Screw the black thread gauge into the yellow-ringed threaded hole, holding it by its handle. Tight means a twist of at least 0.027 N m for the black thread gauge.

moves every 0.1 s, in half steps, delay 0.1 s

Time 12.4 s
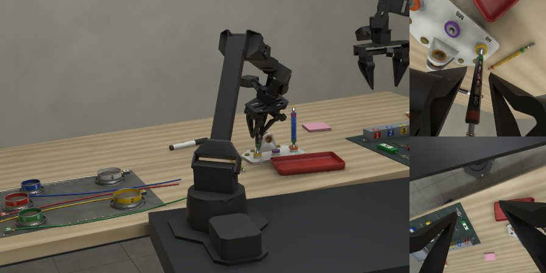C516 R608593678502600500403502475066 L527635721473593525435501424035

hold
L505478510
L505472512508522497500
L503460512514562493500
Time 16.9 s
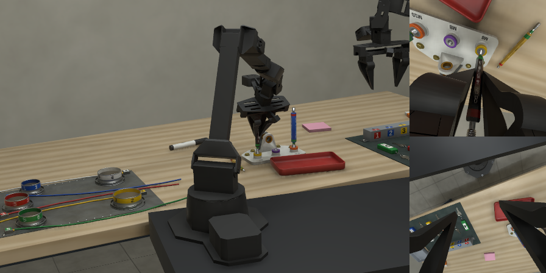C516 R608593678502600500403502475066 L528635721492593537406505467012

L505452516521600491500
L509460517519594489500
L511468517515592489500
L511468517515596489500
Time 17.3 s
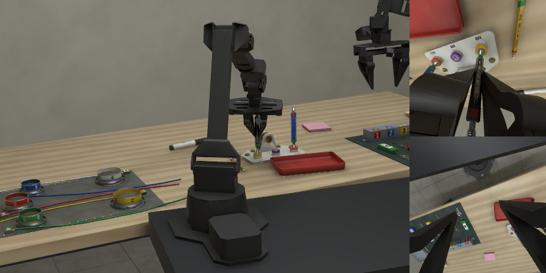C516 R608593678502600500403502475066 L529634722517591538404508526012

L511468515515604491500
L511468515515614491500
L509468513515614491500
L507468510513592491500
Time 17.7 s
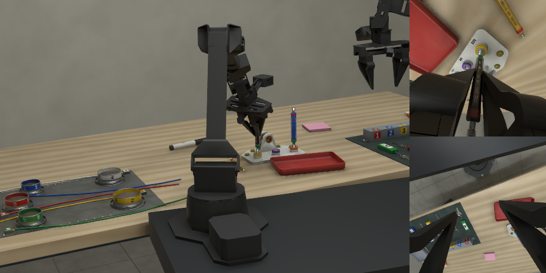C516 R608593678502600500403502475066 L531633722540588524438507578012

L503472512510560493518
L501474512
L501474512506512496500
hold
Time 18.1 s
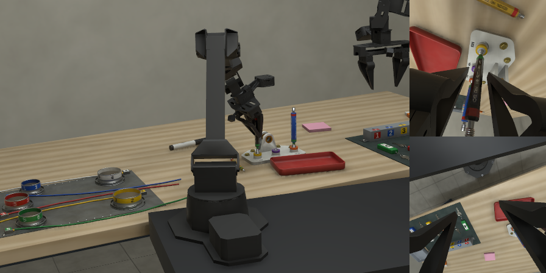C516 R608593678502600500403502475066 L531632722548587514460507592030

L499476512506494498500
L499470512504458498500
L499464512502416500500
L500460506500390502500
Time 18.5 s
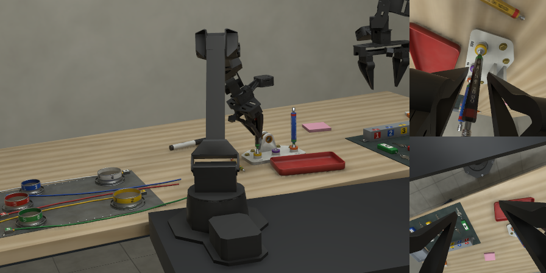C516 R608593678502600500403502475066 L530633723545587520444510582030

L504458504502384504500
L504466502502392504500
L498474502502398504500
L494484504500404506500
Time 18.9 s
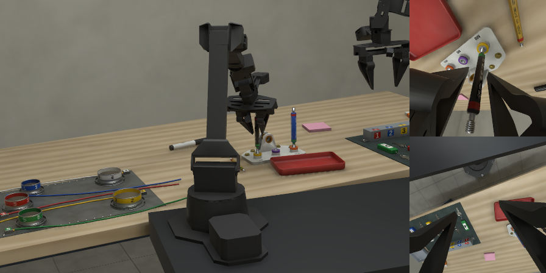C516 R608593678502600500403502475066 L530632723523590538405512529030

L494494506498406506500
L494494504498404508500
L496492504498400508500
L498486506498392508500
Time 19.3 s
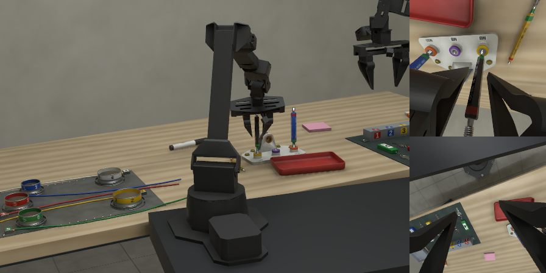C516 R608593678502600500403502475066 L528635722498592538404509472030

L502480506498390508470
L502478506498412508500
L504478506500442506500
L503478508504470502500
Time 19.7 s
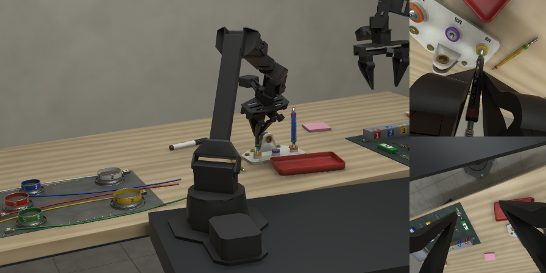C516 R608593678502600500403502475066 L528635721476593527431503427011

hold
L505478510506496500500
hold
hold
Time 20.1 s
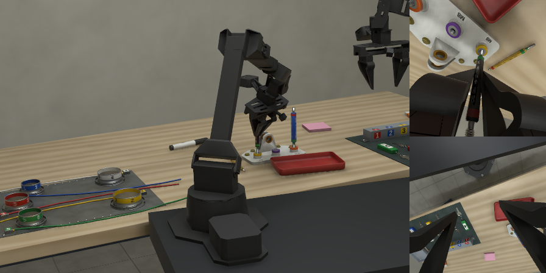C516 R608593678502600500403502475066 L528635721474593526436503424011

L501466514510542497500
L501456516514582495500
L501452516519612491500
L503450516523616491500
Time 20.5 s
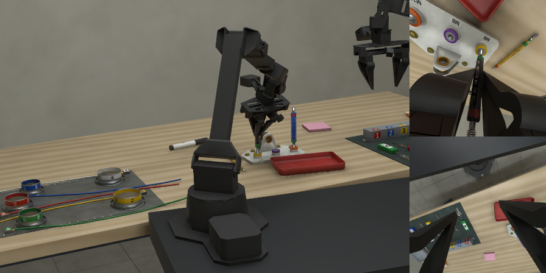C516 R608593678502600500403502475066 L528635721482593532417503444011

L505448514523608491500
L507450514521600491500
L507458516517594491500
L509466517515592491500
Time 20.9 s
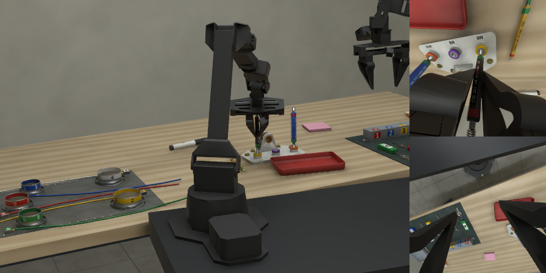C516 R608593678502600500403502475066 L529634722508591540400507505011

L509468517515596489500
L511466515515604489500
L509466515515612489500
L509464511515614491500
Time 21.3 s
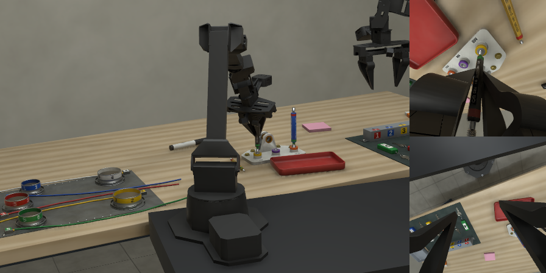C516 R608593678502600500403502475066 L530633722535589529426508566011

L505466510513590491500
L503468510510560493519
L501472512508530495500
hold
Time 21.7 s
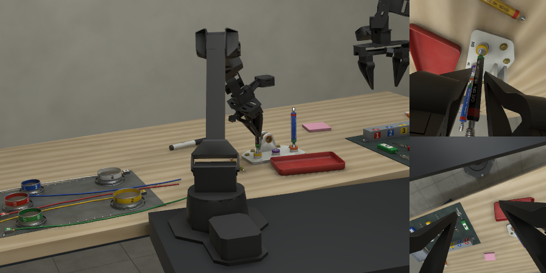C516 R608593678502600500403502475066 L531632722547587515458507590029

hold
L499476512506494498500
L499470512504458500500
L499464510502418500500
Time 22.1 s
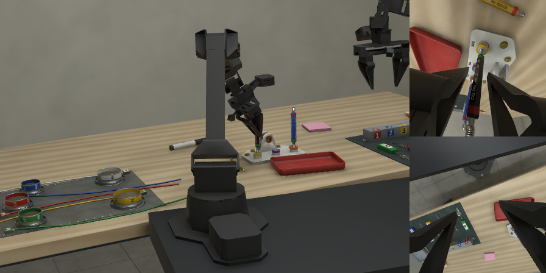C516 R608593678502600500403502475066 L531632723548586514459507591030

L500460506500390502500
L504460504502384502500
L504468502502390502500
L498474502502398504500
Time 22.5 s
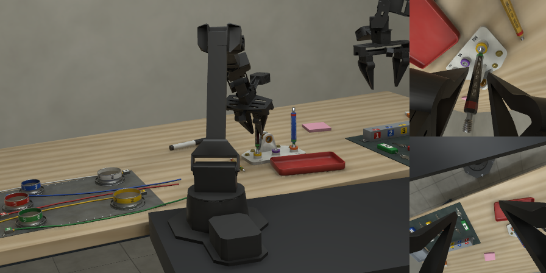C516 R608593678502600500403502475066 L530632723529589535411512544030

L494484504500404506500
L494492504498408508500
L494490504498404508500
L496490504496400508500
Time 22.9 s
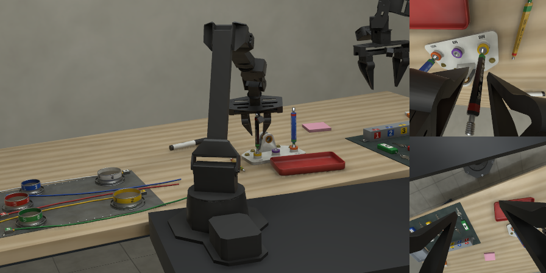C516 R608593678502600500403502475066 L529633722508591540401511495030

L498486504498392508500
L500482504498390508471
L502480504500412506500
L504478506502442504500
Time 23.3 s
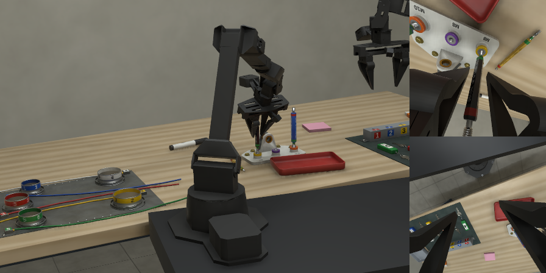C516 R608593678502600500403502475066 L528635721481593532422506437013

L503478508502470502500
hold
L503478510
hold
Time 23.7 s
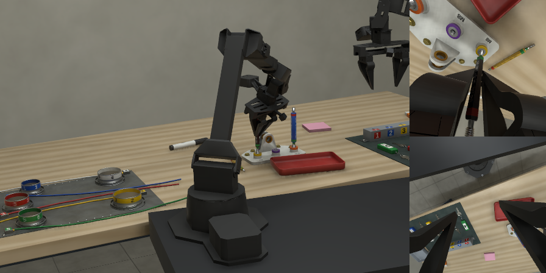C516 R608593678502600500403502475066 L528635720474593526435503424012

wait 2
L499466514510540497500
L499456516516582495500
L499452518518612493500
L501450518523614491500
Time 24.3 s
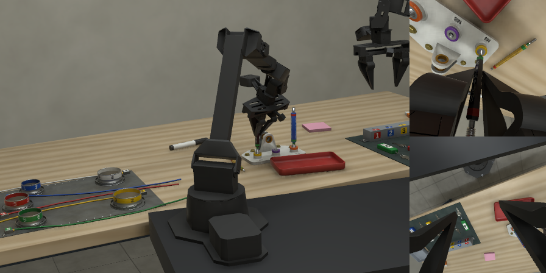C516 R608593678502600500403502475066 L528635721479593530422503437012

L505450518523608491500
L505450518523600491500
L507460518519594491500
L509468519515592491500
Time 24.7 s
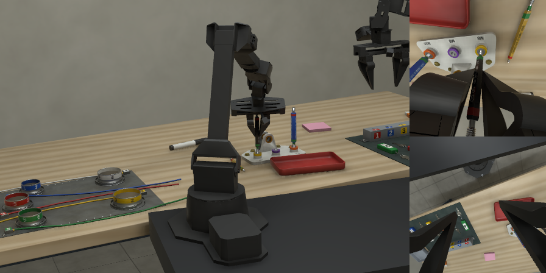C516 R608593678502600500403502475066 L528634722506592539400507498011

L509470519515596489500
L511470517515604489500
L509468515515612489500
L509468513515614491500
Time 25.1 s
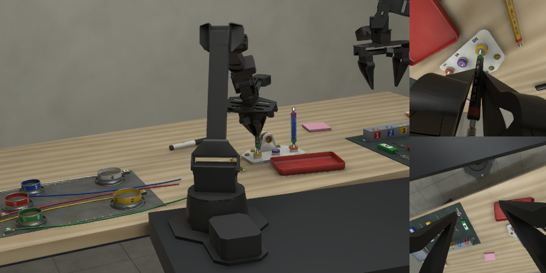C516 R608593678502600500403502475066 L530633722533589531420508560011

L505470512513590491500
L503472510510560493519
hold
L501476512506512496500
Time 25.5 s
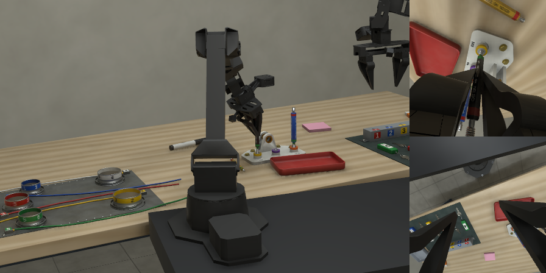C516 R608593678502600500403502475066 L531632722548587515458507591028

hold
L499476512506494498500
L499468512504458500500
L497462510502418500500
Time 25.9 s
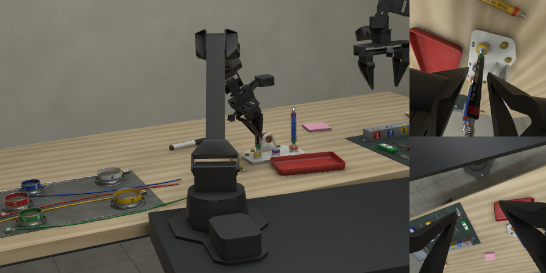C516 R608593678502600500403502475066 L531632723548586514459508591030

L500458506500390502500
L504458504502384502500
L504468502502390504500
L500474502502398504500
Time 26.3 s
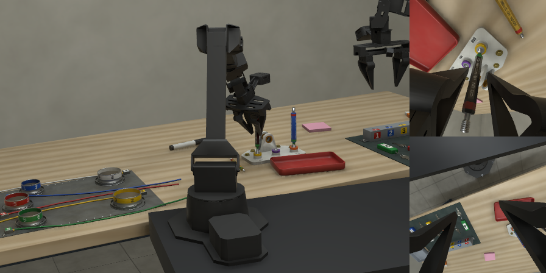C516 R608593678502600500403502475066 L530631723535588531419512558030

L496484506500406506500
L496492506498408508500
L494492506498404508500
L496492506498400508500
